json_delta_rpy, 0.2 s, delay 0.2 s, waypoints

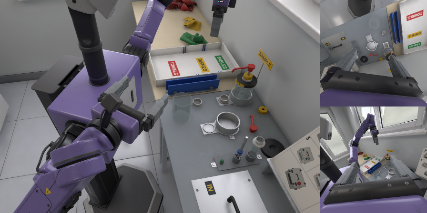R 274 -145 597, 18 98 -7, 98 -18 -7, 94. L 377 315 539, 0 0 -100, 0 100 0, 94. Base. Camera 429 -491 962, -21 64 -74, 95 31 0

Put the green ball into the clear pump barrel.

{"right": {"position": {"x": -3.2, "y": -0.8, "z": 0.6}, "rotation": {"roll": 0.0, "pitch": -0.1, "yaw": -0.1}}, "left": {"position": {"x": -1.8, "y": -1.1, "z": 1.4}, "rotation": {"roll": 0.1, "pitch": -0.2, "yaw": 0.0}}, "base": {"forward": 35.5, "left": 1.6, "turn_left": 5.3}}
